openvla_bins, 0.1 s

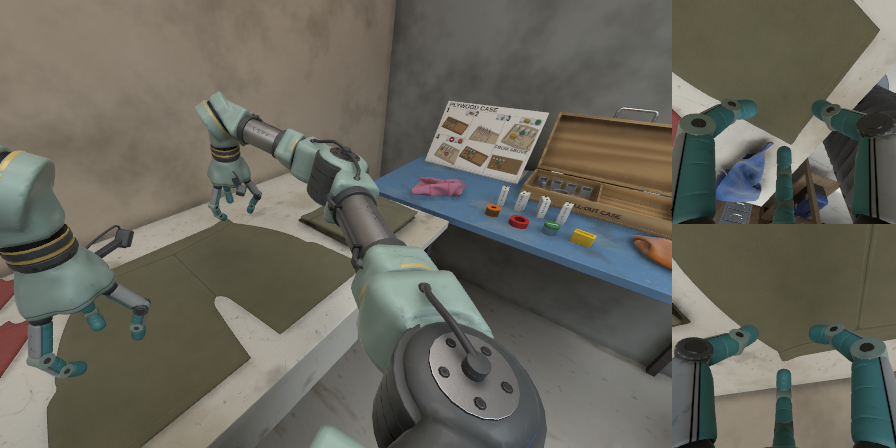R -261 -43 734, -13 72 68, -99 -7 -10, 60, tips 0 -38 147, 33 19 147, -33 19 147. L -330 164 406, -1 84 54, 95 -15 25, 64, tips 0 40 147, 35 -20 147, -35 -20 147. Base. Head -62 32. Camera 1277, 0 -85 -53

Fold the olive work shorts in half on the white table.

128 128 128 128 128 128 108 128 128 128 128 128 128 128 128 128 128 128 128 128 128 128 116 128 128 128 128 128 128 128 128 128 124 116 140 128 128
